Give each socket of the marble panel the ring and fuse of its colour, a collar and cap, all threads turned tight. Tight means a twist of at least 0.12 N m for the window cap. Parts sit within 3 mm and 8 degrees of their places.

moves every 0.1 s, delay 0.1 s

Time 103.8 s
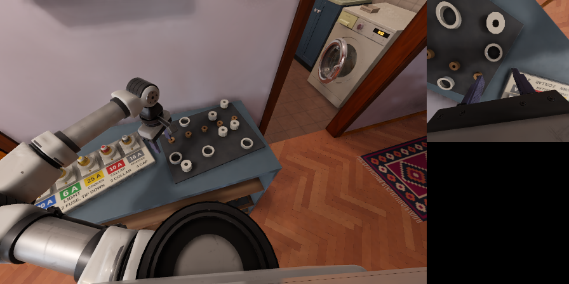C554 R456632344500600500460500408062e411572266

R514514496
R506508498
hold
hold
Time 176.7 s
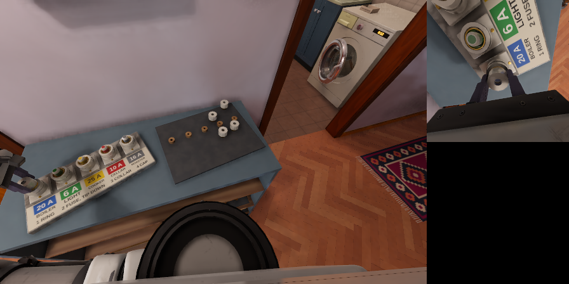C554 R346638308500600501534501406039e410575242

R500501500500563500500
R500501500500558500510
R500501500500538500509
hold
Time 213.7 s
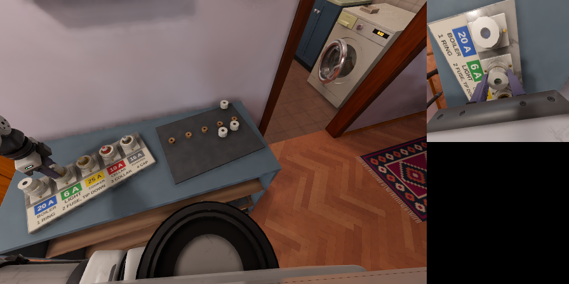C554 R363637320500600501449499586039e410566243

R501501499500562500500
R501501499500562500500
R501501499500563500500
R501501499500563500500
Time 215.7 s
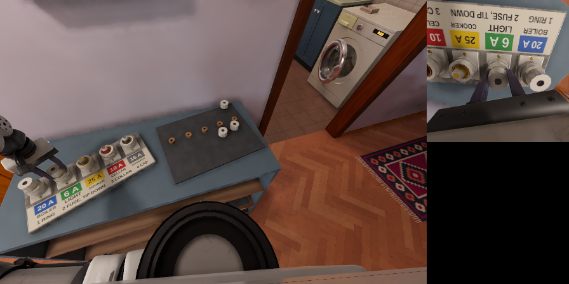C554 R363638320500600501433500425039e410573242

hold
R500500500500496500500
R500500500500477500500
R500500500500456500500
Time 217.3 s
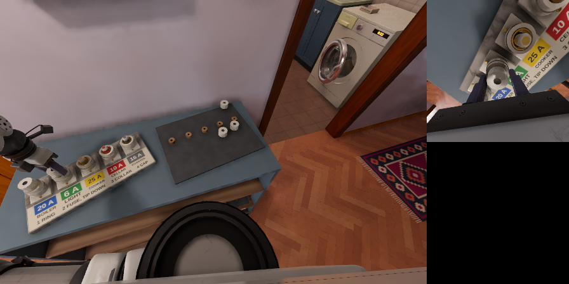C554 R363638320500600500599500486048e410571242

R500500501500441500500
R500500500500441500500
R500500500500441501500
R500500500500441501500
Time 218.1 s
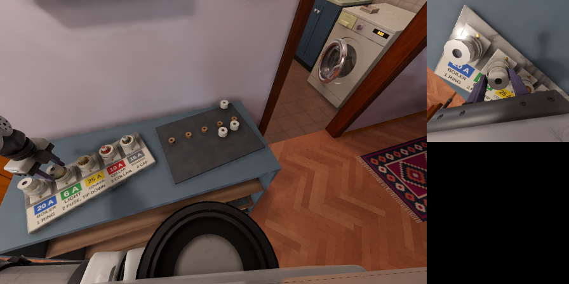C554 R363638320500600501495499600048e410568243

R500500500
hold
hold
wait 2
R500500499500523500500
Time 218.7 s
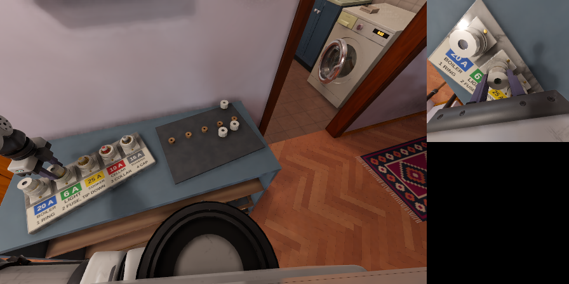C554 R363638320500600501482499598039e410567243

R500500499500545500500
R500500499500556500500
R500500499500556500500
R500500500500556500500
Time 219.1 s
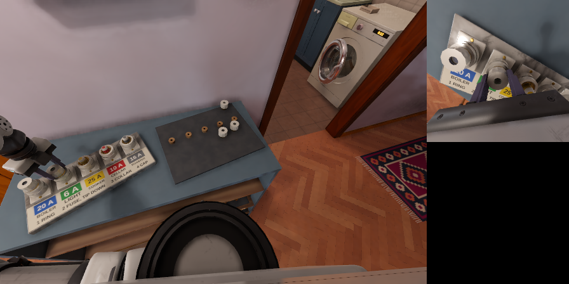C554 R363638320500600501531499595039e410568242

R500500500500556500500
R500500500500556500500
R500500500500557500500
R500500500500557500500
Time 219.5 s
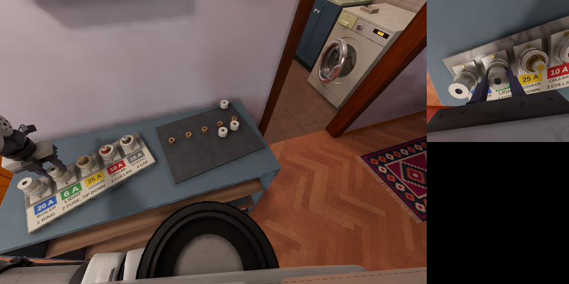C554 R363638320500600501585500553039e410570242

R500500500500556500500
R500500500500556500500
R500500500500556500500
R500500500500556500500
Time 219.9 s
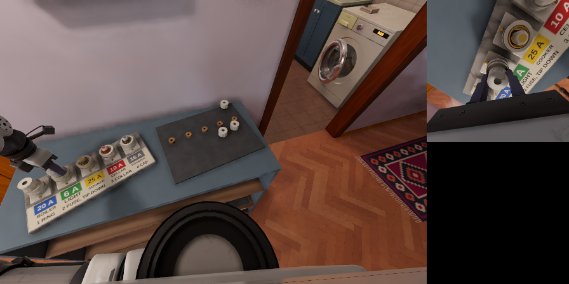C554 R363638320500600501597500477039e410571242

R501500500500556500500
R501500500500553500500
R501500500500549500500
R501500500500542500500
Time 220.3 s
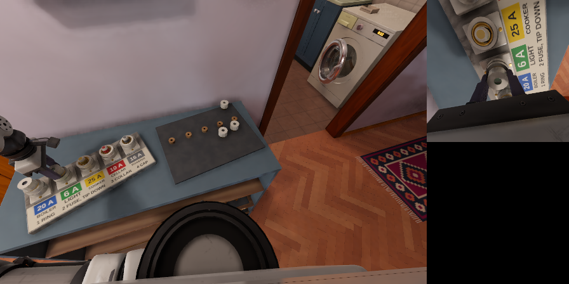C554 R363638320500600501552501414039e410572242

R501500500500534500500
R501500500500526500500
R501500500500519500500
R501500499500513500500
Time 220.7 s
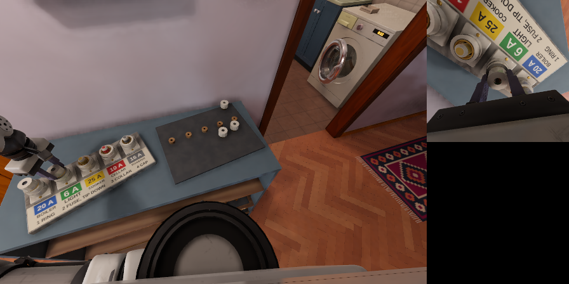C554 R363638320500600501495501400039e410573242

R501500499500509500500
R501500499500505500500
hold
R501500500500501500500
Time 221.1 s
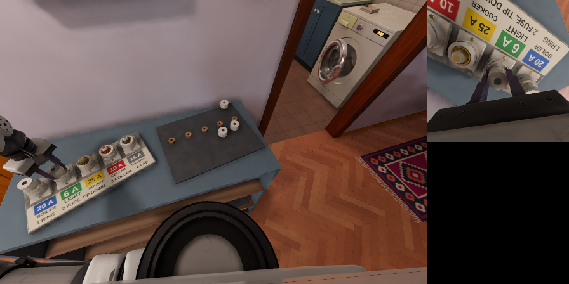C554 R363638320500600501481501402039e410573242

hold
R501500499500502500500
hold
hold
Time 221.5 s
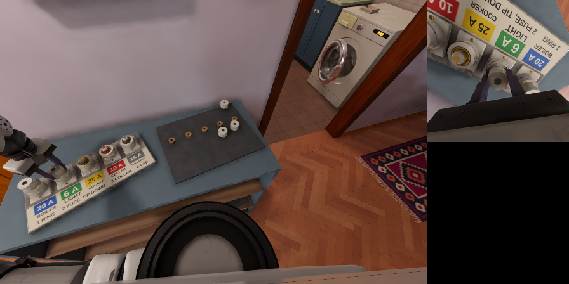C554 R363638320500600501479501402039e410573242

R501500499500501500500
hold
R501500499500501500500
R501500499500501500500
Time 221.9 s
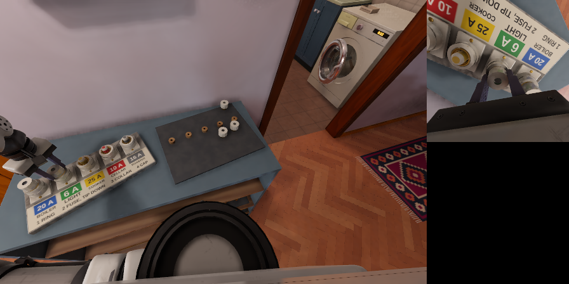C554 R363638320500600501478501403039e410573242

R501500499500502500500
R501500499500502500500
R501500499500503500500
R501500499500503500500
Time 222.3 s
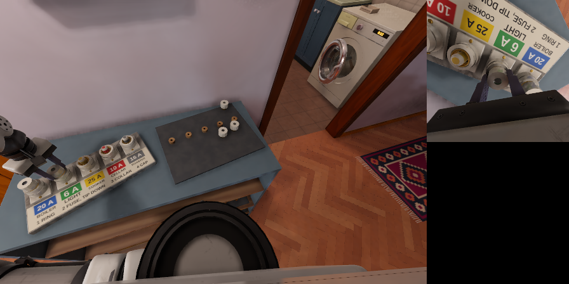C554 R363638320500600501476501403039e410573242

R500500500500500500500
hold
hold
hold
hold
R500500500500500500513
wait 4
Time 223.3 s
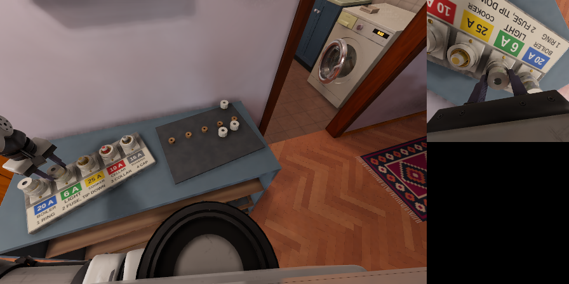C554 R363638320500600501476501403051e410573242

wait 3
R500491500
R502482500
R511472504500497500500
R522469508500493500500
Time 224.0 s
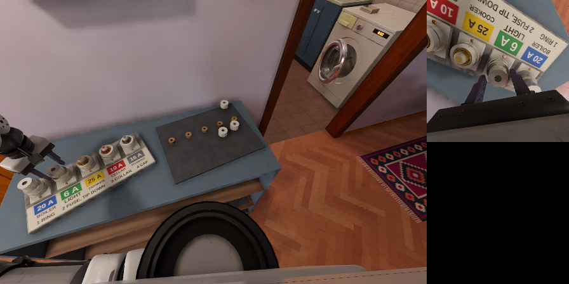C554 R363635320500600501476501403052e410571242

R537475514500489500500
R548487517500484500500
R555496520500479500500
R556499520500476500500
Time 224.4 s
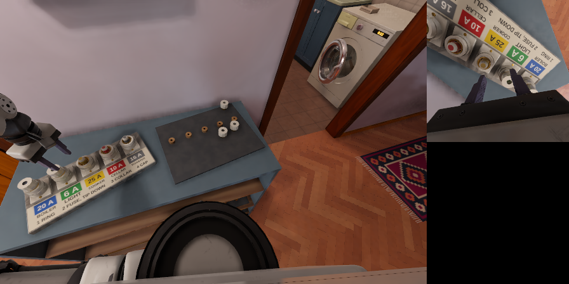C554 R377625325499600501490501400052e410565240

R556500520500474499500
R555501520500473499500
R555501520500473500500
R555500520500474500500
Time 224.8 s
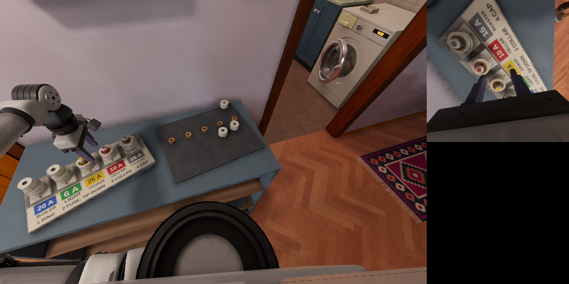C554 R400625333499600501526501403052e411561243

R555499520500474500500
R555500520500473499500
R555500520500473499500
R555500521500473500500
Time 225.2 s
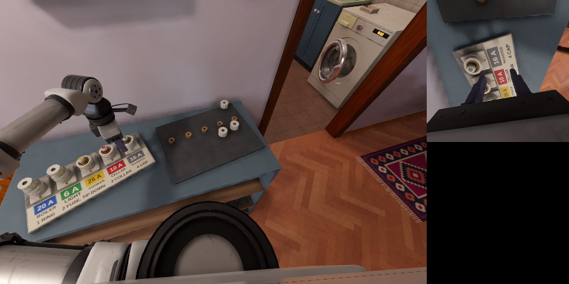C554 R423625341499600500559501420052e411557252

R555500521500474500500
R555500520500474500500
R555500520500473500500
R555500520501473500500
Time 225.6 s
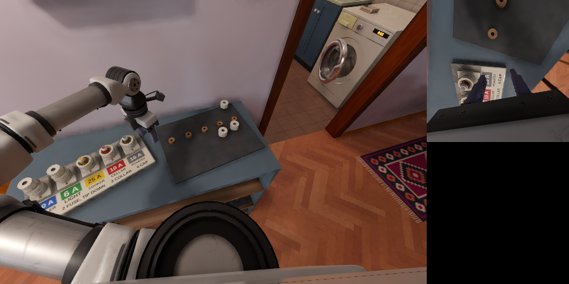C554 R446625349499600500585500447052e414554266

R555500520501473500500
R556500520500473500500
R556499521500474500500e520497544
R555500521501474500500
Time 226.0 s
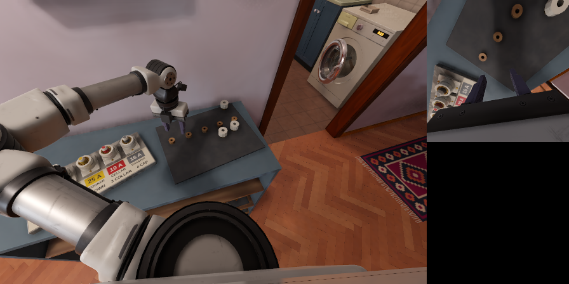C554 R466625357499600500597501478052e420550283

R554502520501473500500
R554504520500473500500
R553511520500474500500
R550518518501474500500
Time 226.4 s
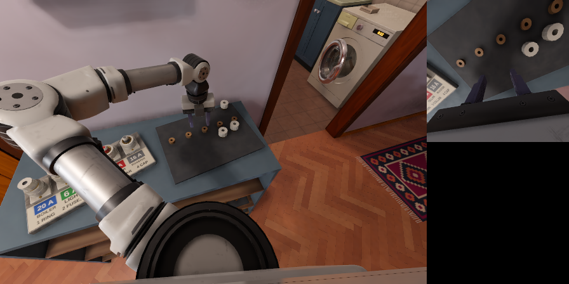C554 R491626366500600500598501520052e431549301

R542522515501477500500
R533523512501481500500
R521520508501486500500
R513514505501490500500
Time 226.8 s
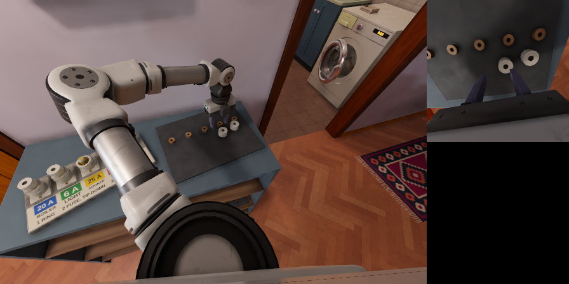C554 R509634372499600500587501550052e443552315

R506507502
hold
R500500500500500499500
hold
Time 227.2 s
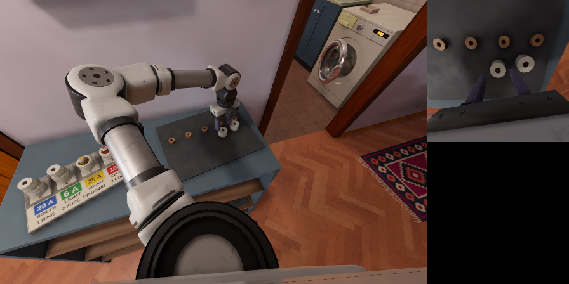C554 R513638373499600500582500558052e446554318

R500501500
R500506501
R500511501
R500514501
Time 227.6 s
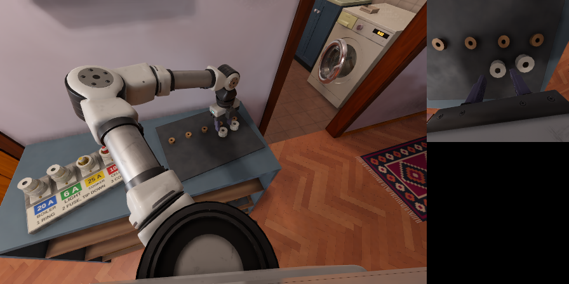C554 R513639373500600500582500558052e445555318

R500514500
R500514500
R499514500
R500513500
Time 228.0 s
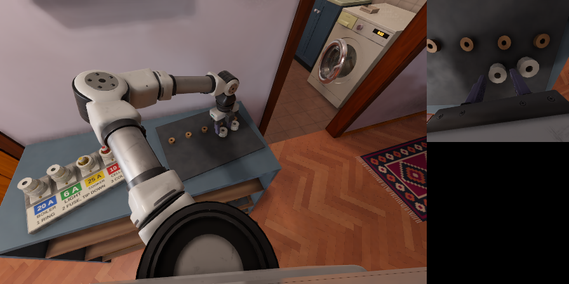C554 R513644374500600500582500558052e446558319

R500510500
R500506500
hold
hold
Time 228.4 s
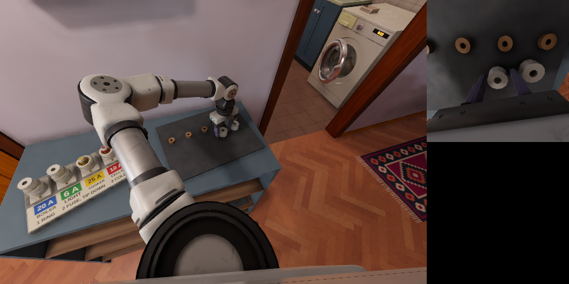C554 R513649374500600500582500558052e446560320

hold
R500500500500500500479
hold
hold
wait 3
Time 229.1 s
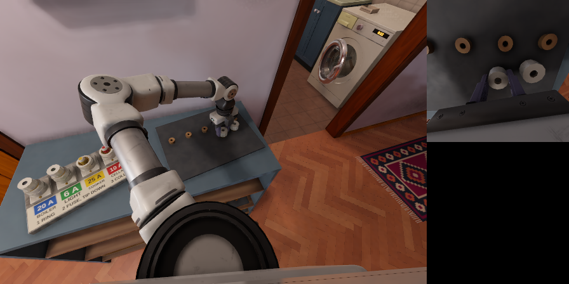C554 R513649374500600500582500558039e446560320

hold
R500500500500500500491
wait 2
R500492500
R500481500
R500465500500497500500
R498454499500493500500
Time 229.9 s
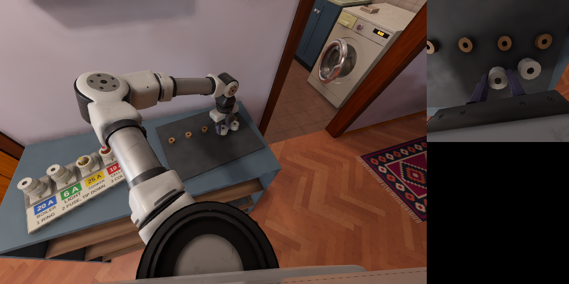C554 R513646374500600500582500558039e446558319

R487451496500487500500
R473456491499482500500e480483476
R458470487499477500500e470495469
R450484484500474500500e468496464
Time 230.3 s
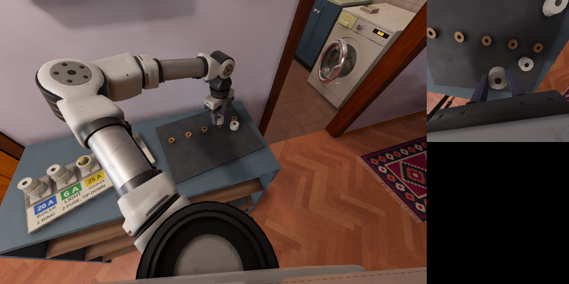C554 R505625371500600500568500573039e441548312

R445494482500471501500e469496461
R444498482500471501500e468507460
R444500482499471500500e470510460
R444501482499471500500e476502459
